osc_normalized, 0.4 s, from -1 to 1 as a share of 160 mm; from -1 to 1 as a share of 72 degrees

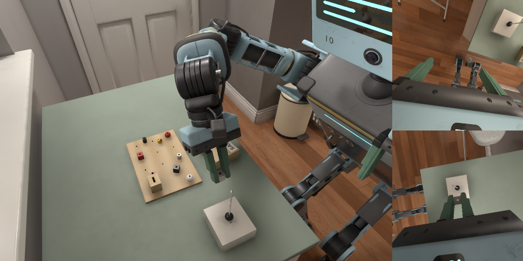R 579 -35 176, 0 42 -91, 100 -1 -1, 17. L 420 206 278, 0 0 -100, 0 -100 0, 110. Base. Camera 778 251 617, -34 -66 -67, -88 48 -3

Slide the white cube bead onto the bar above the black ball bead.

[-0.034, 0.194, 0.013, -0.002, 0.002, -0.030, 0.99, 0.000, 0.000, 0.000, 0.000, 0.000, 0.000, -1.00, 0.000, 0.000, 0.000]
